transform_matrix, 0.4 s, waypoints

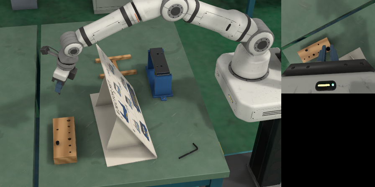R 830 13 1044, 28 -13 -95, -41 -91 1, 12. Base. Camera 807 1393 2195, -16 -74 -66, -98 20 1
matrix: 0.869 -0.408 0.280 0.830 -0.386 -0.913 -0.131 0.013 0.309 0.006 -0.951 1.044; gripper: 0.012
base: 0.000 0.000 0.000

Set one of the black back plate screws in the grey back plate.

matrix: 0.754 -0.610 0.243 0.761 -0.579 -0.792 -0.192 -0.118 0.310 0.004 -0.951 1.091; gripper: 0.000
